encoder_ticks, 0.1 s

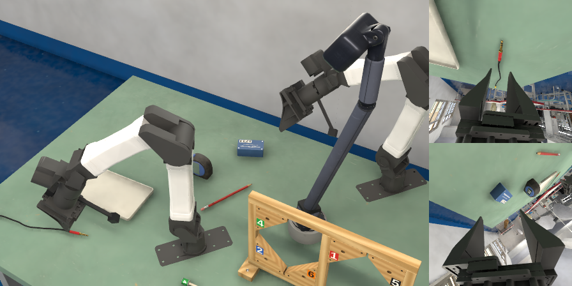R joints 25 -11 132 18 57 4, 308 -80 98, 27 72 -63, -63 63 45, 75. L joints -66 -2 125 28 81 -14, 210 592 51, 34 37 -86, -76 65 -2, 35. Camera -834 506 1189, 71 -22 -67, -33 -94 -4
2332,1921,3551,2256,2697,2090,75,1300,2021,3476,2366,2967,1892,35

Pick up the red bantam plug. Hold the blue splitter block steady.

2392,1946,3526,2257,2761,2040,75,1300,2021,3476,2366,2967,1892,35
